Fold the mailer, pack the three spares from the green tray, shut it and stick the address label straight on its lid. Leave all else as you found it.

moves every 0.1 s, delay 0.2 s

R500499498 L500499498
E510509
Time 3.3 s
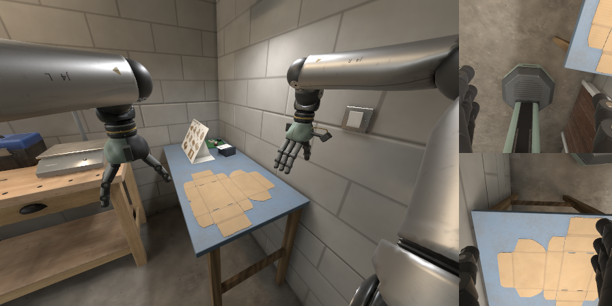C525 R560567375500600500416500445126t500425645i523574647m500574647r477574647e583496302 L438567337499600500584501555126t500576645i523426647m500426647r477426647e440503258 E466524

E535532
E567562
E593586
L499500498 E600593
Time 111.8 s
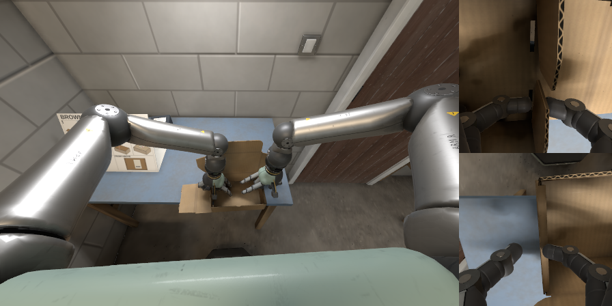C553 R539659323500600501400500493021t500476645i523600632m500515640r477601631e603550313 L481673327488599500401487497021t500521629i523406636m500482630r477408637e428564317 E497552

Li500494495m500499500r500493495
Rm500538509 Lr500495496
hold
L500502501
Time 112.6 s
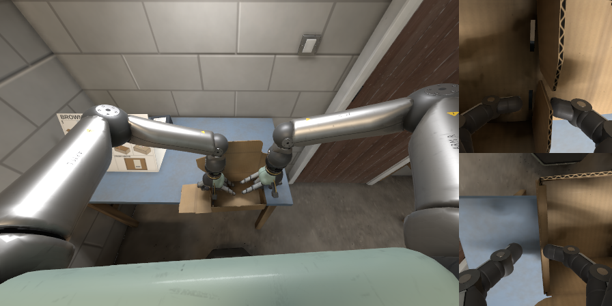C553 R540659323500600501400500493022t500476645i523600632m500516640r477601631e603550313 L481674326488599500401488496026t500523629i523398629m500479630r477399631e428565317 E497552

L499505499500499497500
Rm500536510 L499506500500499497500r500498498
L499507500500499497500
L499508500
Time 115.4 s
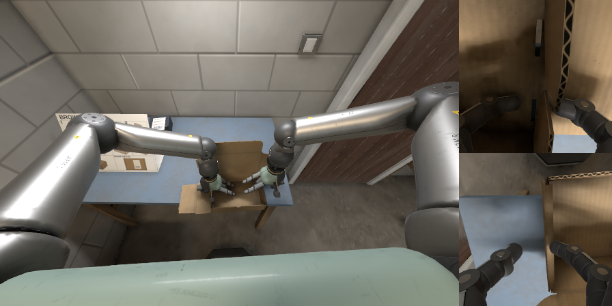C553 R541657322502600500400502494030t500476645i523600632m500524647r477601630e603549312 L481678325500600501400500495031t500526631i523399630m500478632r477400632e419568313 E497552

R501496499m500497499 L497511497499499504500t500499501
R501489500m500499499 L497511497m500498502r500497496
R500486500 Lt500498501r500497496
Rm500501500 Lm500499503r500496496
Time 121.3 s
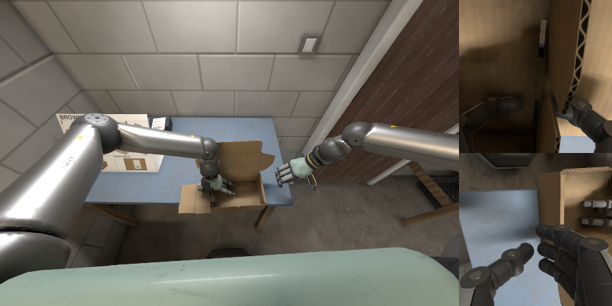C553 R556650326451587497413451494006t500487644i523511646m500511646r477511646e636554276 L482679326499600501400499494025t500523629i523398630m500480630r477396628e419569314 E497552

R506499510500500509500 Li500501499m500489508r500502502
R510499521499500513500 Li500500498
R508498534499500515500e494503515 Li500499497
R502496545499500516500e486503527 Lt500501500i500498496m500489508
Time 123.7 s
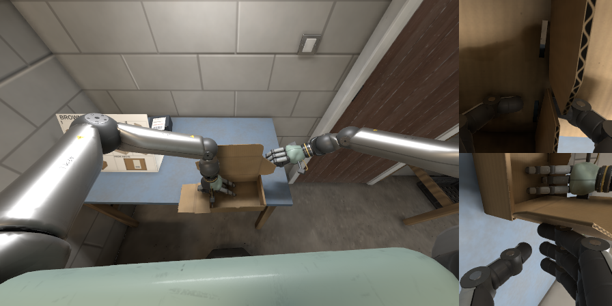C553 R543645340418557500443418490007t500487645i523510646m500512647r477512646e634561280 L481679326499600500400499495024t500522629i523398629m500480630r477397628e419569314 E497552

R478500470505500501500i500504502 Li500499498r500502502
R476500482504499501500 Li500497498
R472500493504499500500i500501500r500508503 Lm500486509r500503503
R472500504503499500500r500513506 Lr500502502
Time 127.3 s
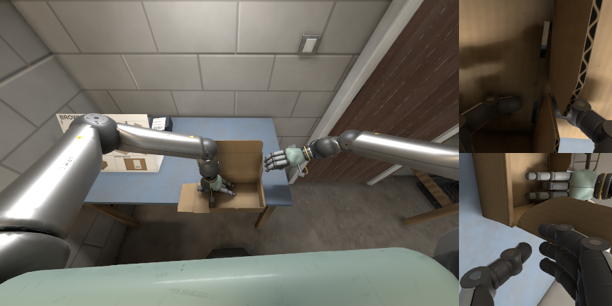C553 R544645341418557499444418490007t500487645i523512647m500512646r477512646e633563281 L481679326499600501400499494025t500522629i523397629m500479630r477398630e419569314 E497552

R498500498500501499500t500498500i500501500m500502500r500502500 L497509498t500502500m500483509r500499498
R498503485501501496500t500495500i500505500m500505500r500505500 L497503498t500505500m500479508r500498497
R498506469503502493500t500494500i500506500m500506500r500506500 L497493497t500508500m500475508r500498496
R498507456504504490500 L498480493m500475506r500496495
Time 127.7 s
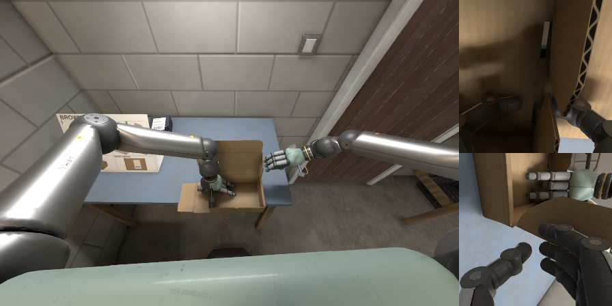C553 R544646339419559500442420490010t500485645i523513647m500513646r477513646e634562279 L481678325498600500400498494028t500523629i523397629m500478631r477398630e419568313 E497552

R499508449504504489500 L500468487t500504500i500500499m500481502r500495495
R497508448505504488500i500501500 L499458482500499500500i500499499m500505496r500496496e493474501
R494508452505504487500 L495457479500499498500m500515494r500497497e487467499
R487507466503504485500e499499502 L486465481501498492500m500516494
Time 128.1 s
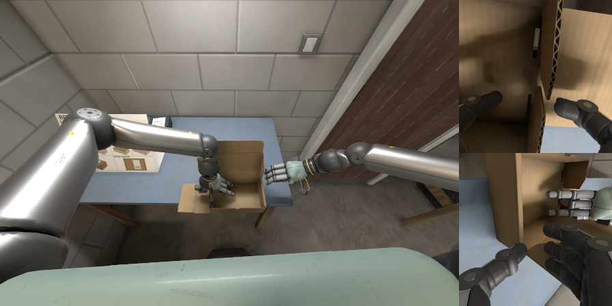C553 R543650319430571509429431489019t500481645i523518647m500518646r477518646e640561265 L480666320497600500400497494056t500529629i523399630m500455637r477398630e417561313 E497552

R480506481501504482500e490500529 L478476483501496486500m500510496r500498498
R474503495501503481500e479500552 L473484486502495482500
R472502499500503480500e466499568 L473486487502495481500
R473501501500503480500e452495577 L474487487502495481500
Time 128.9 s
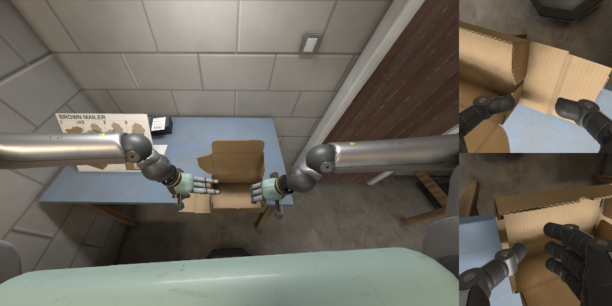C553 R526654310476596516403477495020t500481645i523518647m500518646r477518646e612557306 L463648308540591508410541483040t500529629i523398629m500472631r477399630e368557277 E497552

R485527516494502487500 L494497496
R495535520492502492500
R501538521492501495500t500498500i500502500m500501500r500501500e481517506
R502533513495500498500t500497500i500503500m500503500r500503500
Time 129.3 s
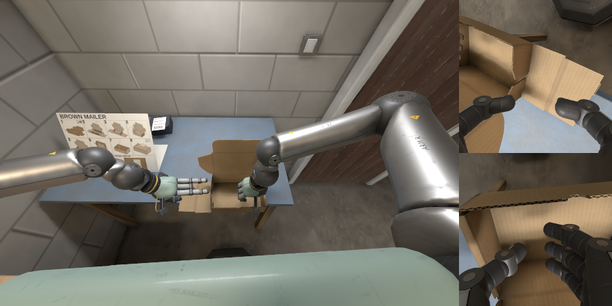C553 R520664317496599510400496499020t500481645i523518647m500518646r477518646e589560319 L460646307549586511416550482040t500529629i523398629m500472631r477399630e363558265 E497552

R499525503t500497500
R499519499
R500515499
R501515499i500502501
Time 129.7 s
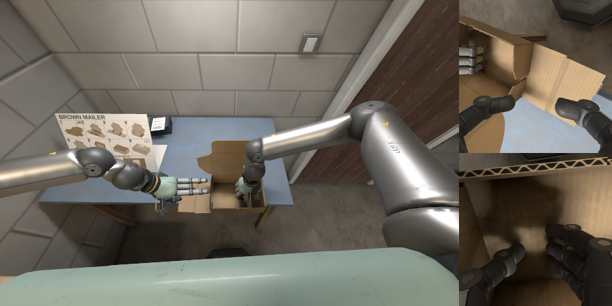C553 R520674320498600505400499499024t500478645i523520646m500520646r477520646e585566319 L459646307549587510415550482040t500529629i523398629m500472631r477399630e362558265 E497552

R502515499
Rt500501500i500502501m500499500r500499500
Rt500507499i500498501m500496500r500496499
Rt500513497i500495500m500493499r500492498
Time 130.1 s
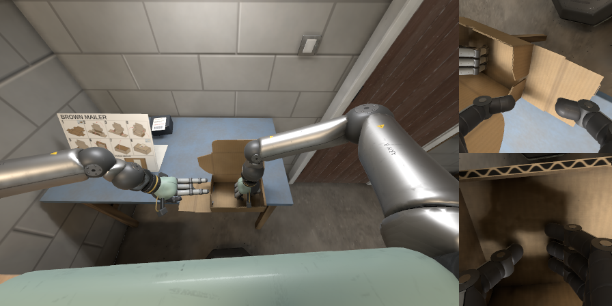C553 R519675322499600505400499499025t500477644i523519645m500520646r477521646e584566321 L459646308549587511415550482040t500529629i523398629m500472631r477399630e362558266 E497552

Rt500516495i500494499m500492498r500492497 Lt500504505i500503503m500496505r500501501
Rm500492498r500494498 Lt500516514i500512509m500483514r500509507
Rt500512497i500495500 Lt500532517i500521514m500466516r500516511
Lt500538513i500522514m500462511r500523514
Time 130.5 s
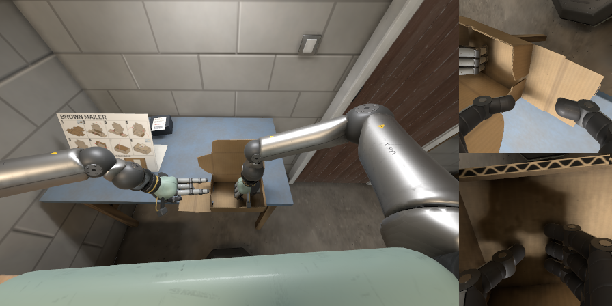C553 R518675321497600504400497499009t500488640i523514642m500515643r477513644e585567320 L459646308549587511415550482049t500533634i523400632m500466636r477401632e362558266 E497552

Li500519509m500475504r500520510
Lt500520499i500511505
Lt500510498m500494499
hold
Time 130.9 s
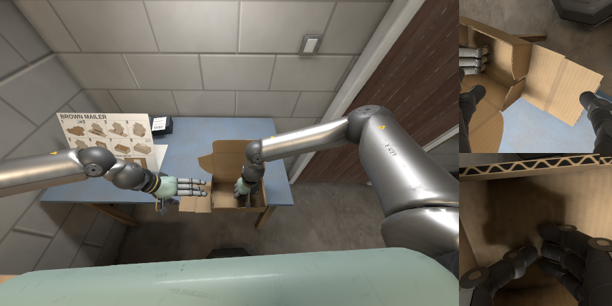C553 R518676321496600504400496499002t500494639i523513642m500514643r477511643e586567320 L459646307549587511415550482123t500570647i523424646m500430647r477424646e363558266 E497552

Rt500485506i500506505m500506504r500508503 L502500500500499500500t500500499i500503500m500500499r500503500
Rt500483506i500511506m500509505r500512504 L502503498501497498500t500495500i500506501m500506500r500506501
Rt500483505i500512506m500511505r500514504 L502506496502496495500t500492500i500509500m500509500r500508500
Rt500482505i500513506m500511505r500513503 L502508494503495494500t500490500i500510500m500510500r500510500
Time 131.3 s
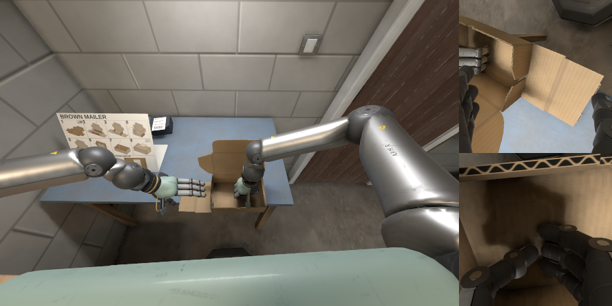C553 R518675321496600504400496499004t500492640i523513642m500514643r477513644e586567320 L460646307549586511416551481126t500574645i523427647m500428647r477427646e362559265 E497552

Rt500482505i500513506m500511504r500511503 L502508495503494494500t500490500i500511500m500511500r500511500
Rt500482505i500513506m500511504 L501508495503494494500t500492500i500510500m500511500r500511500
Rt500482505i500514506m500511504 L501508495503494493500t500493499i500511500m500511500r500511500
Rt500482505i500514506m500512504 L502508495503494493500t500494499i500511500m500511500r500511500
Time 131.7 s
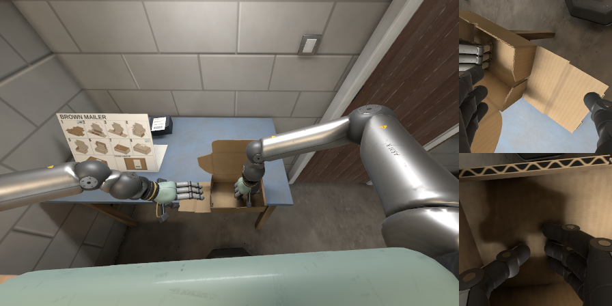C553 R519675321497600505400497499017t500483642i523517644m500518645r477522647e586566320 L460650306555581519422558477105t500563646i523439647m500441647r477439647e359562257 E497552

Rt500482505i500515506 L502508495503494494500t500494499i500511500m500511500r500512500
Rt500482505i500516506r500504501 L502509495502494494500t500493500i500511500m500511500r500512500
Rt500482504i500517505m500512503 L502508495503494494500t500492500i500511500m500505500r500511500
Rt500481504i500518505r500501500 L502508495503495494500t500491500i500505500m500505500r500505500
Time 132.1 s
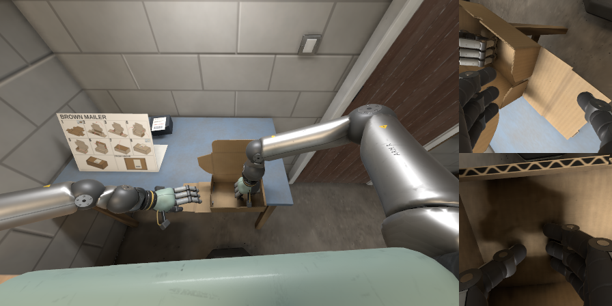C553 R519675321497600504400497499021t500480643i523517646m500520647r477525648e586566320 L460653304561575527430566473085t500556645i523452647m500454647r477453647e357564250 E497552

Rt500481505i500519505m500512503 L502508495503495494500t500490500i500505500m500504500r500504500
Rt500481505i500520505r500499500 L502508496503494493500t500490500
Rt500481505i500521505m500512503 L501508495503494493500t500499500m500502500r500503500
Rt500480505i500522505r500497499 L501508495503494494500t500488499i500509499m500508499r500508499
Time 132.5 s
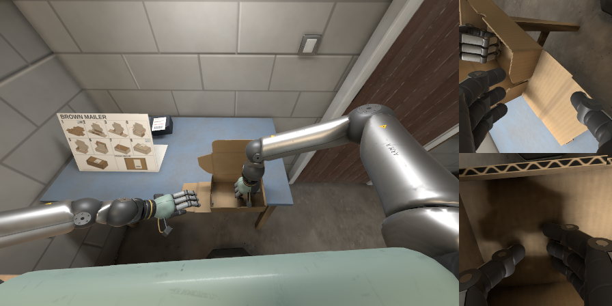C553 R519675322497600504400497499023t500479644i523517646m500520647r477525648e585566320 L460657302565568535439574470070t500547645i523460647m500460647r477460647e357567246 E497552

Ri500523505r500496499 L502508495503494494500t500499500i500501500m500501500r500501500
Ri500524504m500512502 L503508495503494494500t500496500i500499500r500499500
L502508495502494494500
Rt500479504i500525504 L501505497502496496500
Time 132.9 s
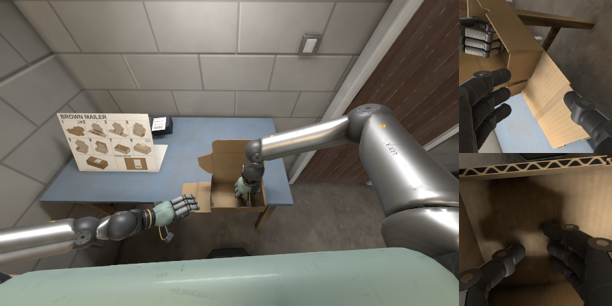C553 R519675322498600504400498499024t500479644i523518646m500521647r477522647e585566321 L461661299567559545451581468060t500541645i523464647m500463647r477464647e357570245 E497552

hold
Ri500523504m500508502 Lr500499500
hold
Ri500523504m500507502 L501501500
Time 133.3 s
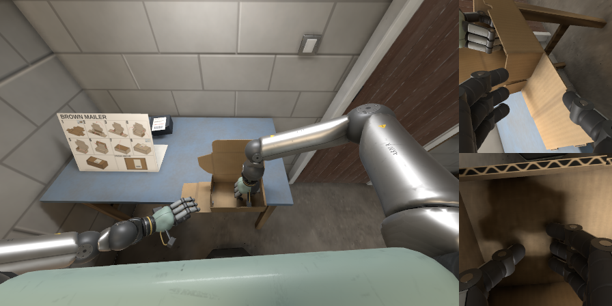C553 R519675322498600504400498499027t500479644i523521646m500524647r477521647e585566321 L461662299568555548455583468061t500540645i523462647m500462647r477462647e358572245 E497552

Rm500506502 L498508502
Rm500505502 L494516504
L493522504
Rm500504502 L494526504
Rt500480504 L500521509e506511516
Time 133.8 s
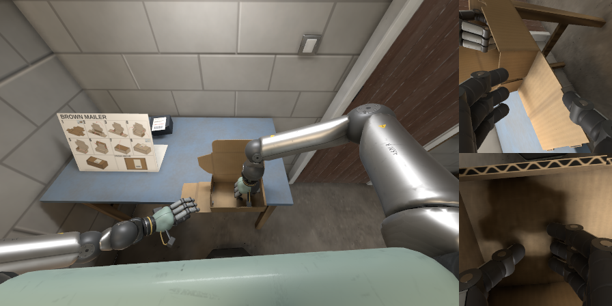C553 R519674322498600504400498499027t500479644i523522646m500524647r477521647e585566321 L459666299568555548455583468061t500540645i523462647m500462647r477462647e359574247 E497552

Ri500522505m500504502 L505512516
Rm500504501 L508505520
Rt500481504i500521505m500503501 L508501519
L506494513
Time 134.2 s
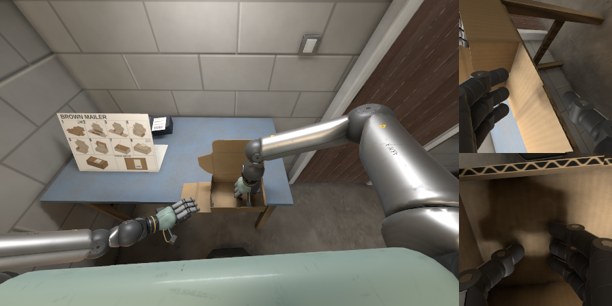C553 R519674322497600504400497499028t500478644i523523647m500523647r477521647e585566320 L459674305568555548455583468061t500540645i523462647m500462647r477462647e361579253 E497552

Rm500502501 L504487505500501501500
Rt500482504i500520505 L503482502500506499500
Rt500483503i500520504m500501500 L502478504502511497500
L503475506503513494500
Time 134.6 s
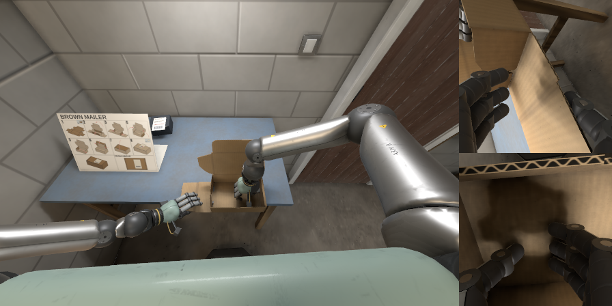C553 R519674321497600504400497499028t500478644i523522647m500523647r477521647e586566320 L461671308569556547454583469061t500540645i523462647m500462647r477462647e361577254 E497552

Ri500520504m500501500 L504474507503514492500
L507474509504514490500t500499499
Rt500484504m500500499 L509475510504514489500t500498499
Rt500485504i500520505m500499500 L512478509504513488500t500497499
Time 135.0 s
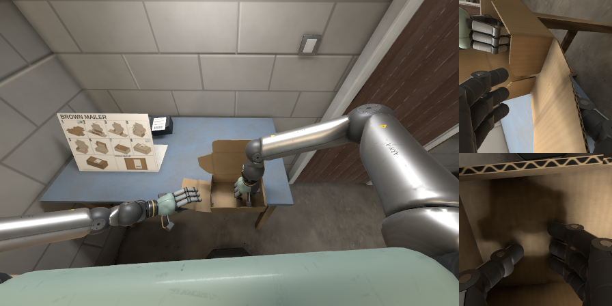C553 R519675322497600504400497499028t500477644i523522647m500523647r477521647e586566320 L463659311583545533459590483062t500542645i523462647m500462647r477462647e360572254 E497552

L514481509504512487500e507504519
L515485509503512486500t500497500
Rt500486504i500519505m500499500 L515488510502512485500t500497500
L515491509502511484500t500497500
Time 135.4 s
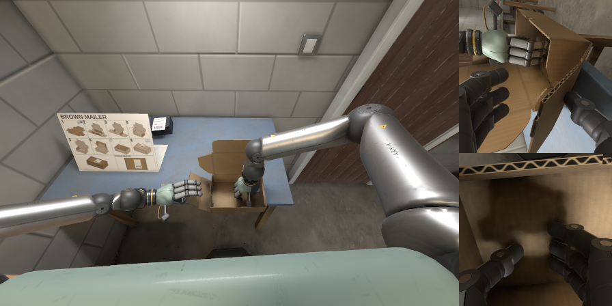C553 R519674322497600504400497499027t500477644i523522647m500522647r477521647e586566320 L467651314594529520472596494061t500541644i523462647m500462647r477462647e363574261 E497552

L514494509502509484500t500497500
L514498508501508483500
Rt500487503 L512501507501507483500t500497500i500501500m500502500r500501500
Ri500518504 L505512506502505487500
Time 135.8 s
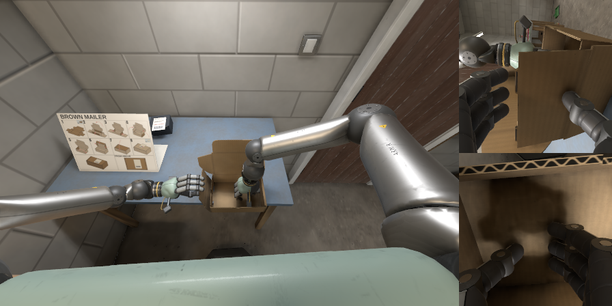C553 R519674321497600504400497499026t500478644i523522647m500522647r477521647e586566320 L474647318600502504498600500059t500539645i523462647m500462647r477462647e370584269 E497552

L499523505503501494500t500491499i500505499m500505499r500505499
L500525504502499503500t500481496i500511498m500511498r500511498
L504521503501499510500t500476494i500515498m500514498r500515498
Rt500488503 L506515503501500515500t500476492i500516497m500516497r500516497
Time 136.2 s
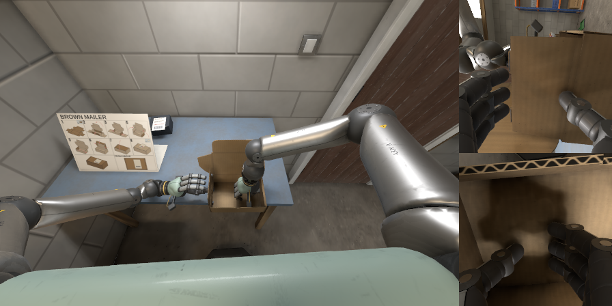C553 R519674321497600504400497499026t500478644i523522647m500522647r477521647e586566320 L474653320600491500509600503051t500533644i523464646m500465646r477464646e377594272 E497552

L506512501500500517500t500509503i500498501m500497501r500498502
Ri500517504 L506508500500499517500r500493503e495474512
L506504500500499516500t500514506i500496502m500496502r500494503e496475511
L507501500500500516500t500509502i500497501m500497501r500494502
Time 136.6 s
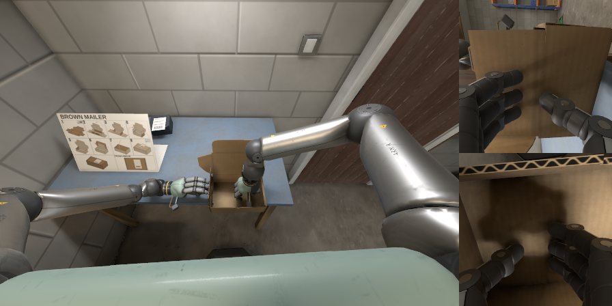C553 R519675321497600504400497499026t500478644i523522647m500522647r477521647e586566320 L476661321599515501485599503032t500522643i523473646m500473646r477474646e375586277 E497552

Rt500488504 L508500500500500518500
L509500500500500520500r500496501
Rt500489504i500516505 L509501500499500520500t500499500i500501500m500501500r500501500
L509502500499499520500t500497500i500501500r500503499
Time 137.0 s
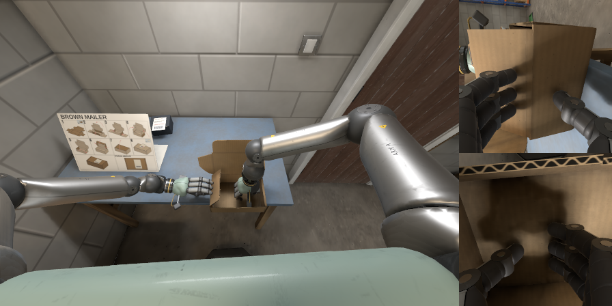C553 R519675321497600504400497499026t500478644i523522647m500522647r477521647e586566320 L478661321593536502464593504042t500530645i523471646m500471646r477469647e374575280 E497552

L507502500500499519500t500494499i500502500m500503499r500506498
Ri500515504 L505502500500500514500m500503500r500504499
Lt500501501i500501501m500501501r500501500
Lt500503501i500501501m500500501
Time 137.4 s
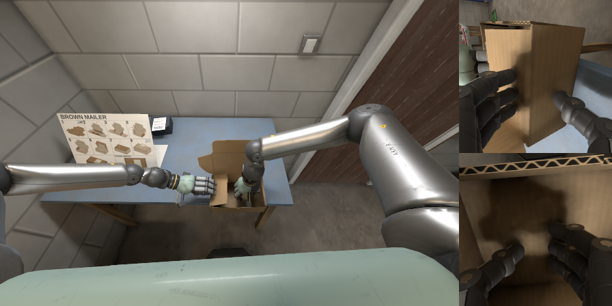C553 R519675321497600504400497499026t500478645i523523647m500522647r477521647e585566320 L480662321581559502441581503038t500527644i523471646m500472646r477472646e375568285 E497552

Rt500488503i500514504 Li500501501
L503501500500500501500t500501500i500500501r500501500
L505502500500500507500t500497500i500502500m500502500
Ri500514504 L507504501500499514500t500493498i500503499m500504499r500503499
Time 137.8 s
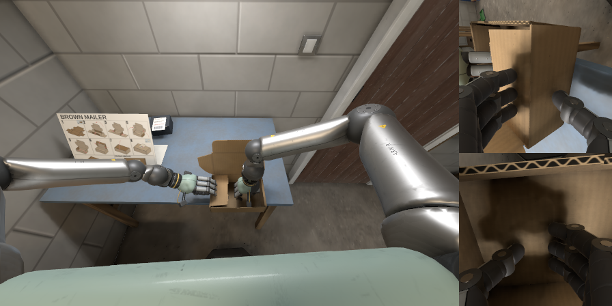C553 R519675321498600504400498499026t500478645i523523647m500522647r477521647e585566320 L480662321579562502438579503040t500529645i523471647m500472647r477472647e375568285 E497552

Ri500513504 L507504501500499515500
Rt500489503 L506504501500499513500t500495499
L504503501500500512500m500502500r500501500
L503503501500500513500
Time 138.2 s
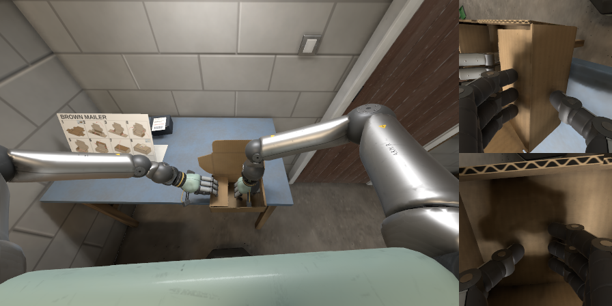C553 R519675321497600504400497499026t500478644i523523647m500522647r477521647e585566320 L481664321568574503426568502032t500524644i523473646m500474646r477474646e379564291 E497552

L504504501500499512500
Ri500512504 L504505500500499512500
L503506500499499513500
L503506501499499513500
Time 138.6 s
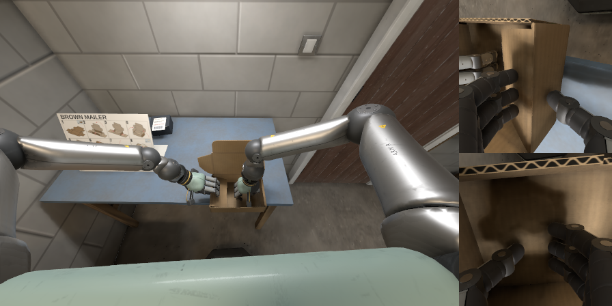C553 R519675321497600504400497499026t500478645i523522647m500522647r477521647e585566320 L482664321555584504416555502031t500522644i523472646m500474646r477474646e385560297 E497552

L503506501500500512500
Ri500511504 L502505501500500512500e526492518
L502505500500499512500e529493518
L502506500500499512500e531495517
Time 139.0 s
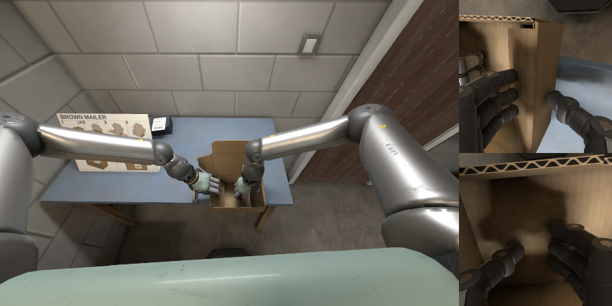C553 R519675321497600504400497499026t500478645i523522647m500522647r477521647e585566320 L482666321538593504407538502031t500522644i523472646m500473646r477474646e394557304 E497552

L502508500499499514500e535494519
L502508501499499517500t500498500i500504500m500504500r500503500e544494521
Ri500510504 L499506500500499519500t500497499r500504500
L497502501500499519500t500496499i500505500m500505500r500504500
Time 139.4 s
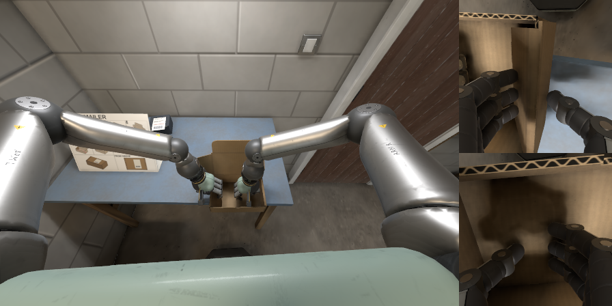C553 R519674321497600504400497499026t500478645i523522647m500522647r477521647e585566320 L482668321522598503402522501031t500522644i523473646m500474646r477474646e409554312 E497552

L496500501500499514500t500495498i500505499m500505499r500505499
L497499500500499507500t500495499i500505499m500506499r500505499
Rt500489503 L497500500500500503500t500495499i500506499m500507499r500506499
Ri500509504 L498499500500500500500t500495499i500506499r500506499
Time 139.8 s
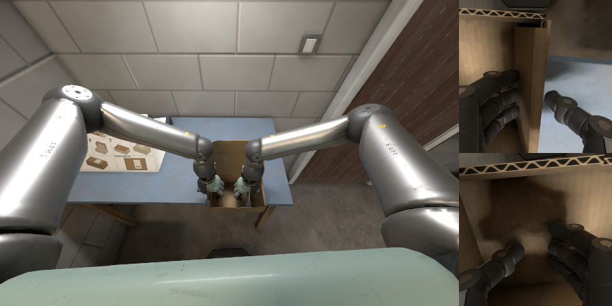C553 R518675321497600504400497499026t500478644i523523647m500522647r477521647e584566320 L481669321500600504400500500025t500518643i523475646m500475647r477476646e422552316 E497552

Ri500509504 L497498500500500494500t500495499i500507499m500508498r500507499
Ri500508504 L496498500499500486500t500495499i500508499m500509498r500508499
Ri500508503 L495498499499501482500t500494498i500508498r500508498
L495497499500501481500t500493498i500509498m500509498r500508498
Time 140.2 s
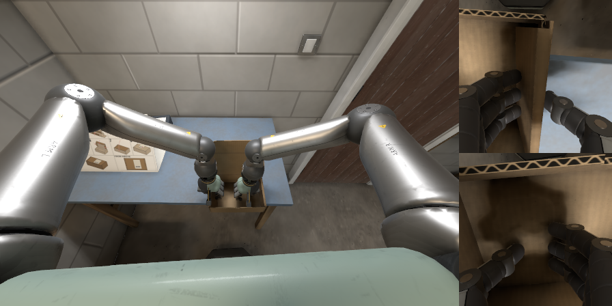C553 R518675321497600504400497499025t500478644i523523647m500522647r477521647e584566320 L481668321508600503400508500018t500513642i523477646m500478646r477478646e414553314 E497552

Ri500508503 L496497499500501480500t500493498i500509498m500510498r500509498e449508475
L496498499500500480500t500492497i500510497m500510497r500510497
Ri500507503 L497498500500500483500t500491496i500510497m500511497r500510497
L497498500500501486500t500490496i500511497m500511497r500510497
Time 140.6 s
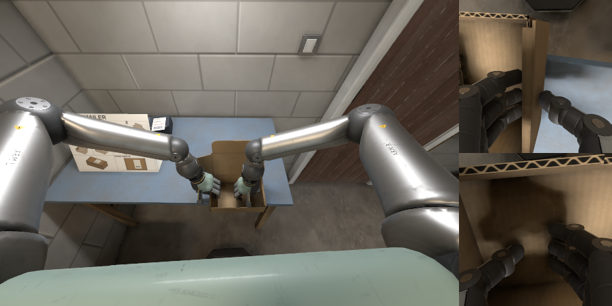C553 R519675321497600504400497499026t500478644i523523647m500522647r477521647e585566320 L480668321535594503406535501014t500512642i523479646m500480647r477480646e394557304 E497552

L498498500500501491500t500489495r500511497
L499498500500500497500t500488495i500511497
L500499500500499506500t500488494i500512496m500512496r500511496
Rt500490503i500506504 L501501500500499514500t500487494r500512496
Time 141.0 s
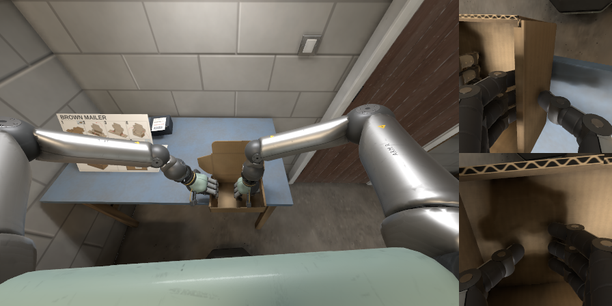C553 R519675321497600504400498499026t500478644i523522647m500522647r477521647e585566320 L480668321546589503411546502014t500511642i523479647m500480647r477481647e388560299 E497552

L501503500500499518500i500513496m500513496
L501505500500499519500t500486493m500513496r500512496e544488526
Ri500506503 L500509500499499520500t500484492m500513496r500512496
L500511501499499520500
